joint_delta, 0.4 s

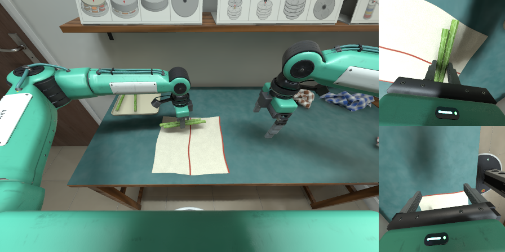R joints 111 60 -99 127 103 -91 -25, 446 -259 945, 0 0 -100, -100 -1 0, 110. L joints 92 24 -95 105 90 -85 2, 527 32 844, 1 -1 -100, 98 19 1, 28. Torso joints 510. Base. Head 0 50. Camera 132 -1 1296, 64 0 -77, 0 -100 0

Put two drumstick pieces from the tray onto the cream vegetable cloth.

R499500499500499501500500 L481465482521475521473496 B500500500 E500499
